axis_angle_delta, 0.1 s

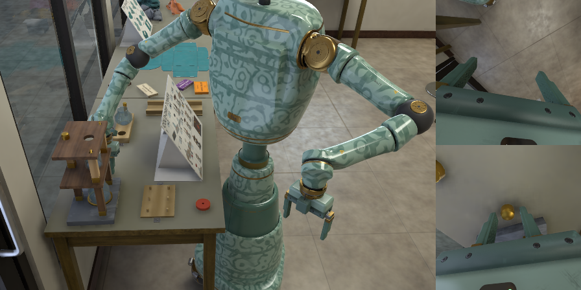R 442 -399 23, 15 14 -98, -64 77 1, 42. L 331 420 225, 0 0 -100, 0 100 0, 110. Base. Camera 1099 753 1051, -62 -53 -58, -67 74 3

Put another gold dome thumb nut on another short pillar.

right position: 0.0 0.0 -0.6; rotation: -0.64 -0.73 -0.24 0.2
left position: 0.0 0.0 0.0
base: 0.0 0.0 0.0
